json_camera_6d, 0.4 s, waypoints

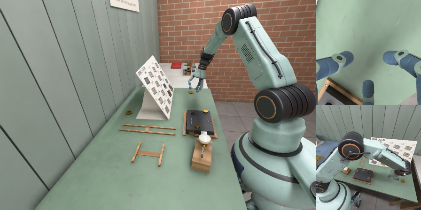R 276 -121 1049, -20 87 44, 97 25 -5, 48, tips 0 -32 146, 28 16 147, -28 16 146. Base. Camera 524, -6 -87 -49
{"arm": {"position": [0.276, -0.121, 1.049], "rotation": [0.152, -0.417, 0.896, 0.968, 0.246, -0.050], "gripper": 0.048, "thumb": [0.000, -0.032, 0.146], "index": [0.028, 0.016, 0.147], "middle": [-0.028, 0.016, 0.146]}, "base": [0.000, 0.000, 0.000]}

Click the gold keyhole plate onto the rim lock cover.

{"arm": {"position": [0.268, -0.167, 1.174], "rotation": [-0.123, -0.474, 0.872, 0.929, 0.253, 0.268], "gripper": 0.048, "thumb": [0.000, -0.032, 0.146], "index": [0.028, 0.016, 0.147], "middle": [-0.028, 0.016, 0.146]}, "base": [0.000, 0.000, 0.000]}
